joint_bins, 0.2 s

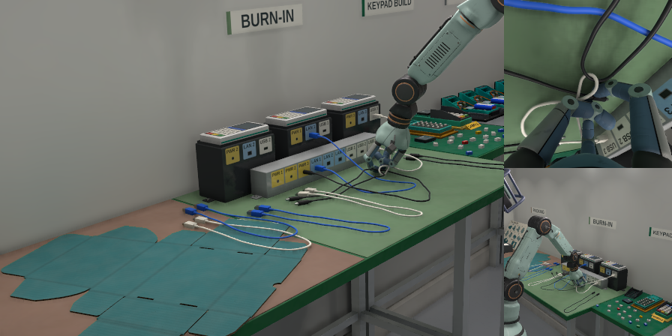R joints -8 15 111 -9 22 14, 510 59 800, 34 1 -94, 94 2 34, 24, tips 0 28 101, 14 8 133, -14 8 133. Torso joints 110. Base. Camera -528 1545 1338, 69 -67 -27, -70 -71 -6

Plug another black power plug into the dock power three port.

128 127 129 128 127 128 42 128 127 126 128 128 128 128 128 128 128 128 128 128
